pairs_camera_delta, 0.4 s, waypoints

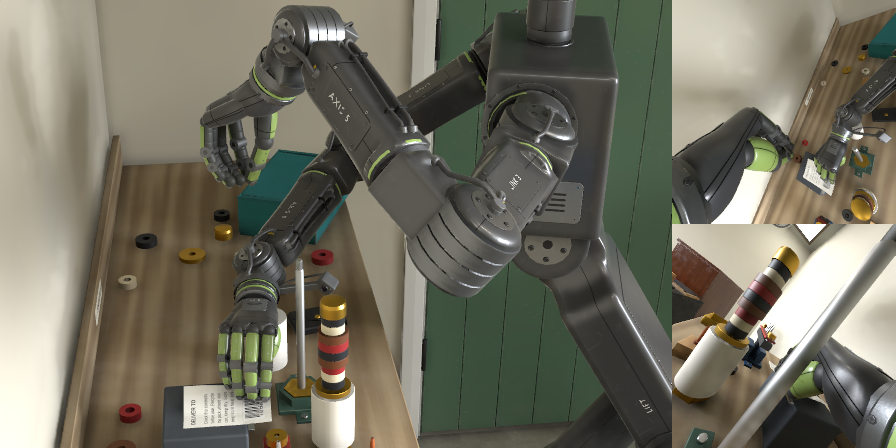R -99 223 1432, 0 96 -29, -1 -29 -96, 0, tips 16 39 124, 21 52 126, 4 52 125, -12 49 122, -27 50 109. L -110 -63 1326, 0 89 45, 83 25 -50, 0, tips 15 -41 124, 21 -51 126, 4 -50 125, -13 -51 121, -27 -53 109. Base. Camera 933, 0 -89 -45

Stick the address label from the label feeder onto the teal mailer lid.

R: position x=+0 y=+0 z=+1 rotation rx=+0.2 ry=+0.1 rz=-0.1 thumb thumb_x=+1 thumb_y=+15 thumb_z=-6 index index_x=-1 index_y=-11 index_z=-5 middle middle_x=+0 middle_y=-4 middle_z=-2 ring ring_x=+0 ring_y=-3 ring_z=-1 little little_x=+0 little_y=-1 little_z=+0 | L: position x=+0 y=+0 z=+0 thumb thumb_x=+1 thumb_y=-4 thumb_z=-2 index index_x=-1 index_y=+3 index_z=-1 middle middle_x=+0 middle_y=+0 middle_z=+0 ring ring_x=+0 ring_y=+0 ring_z=+0 little little_x=+0 little_y=+0 little_z=+0 | base forward=+0 left=+0 turn_left=+0.0
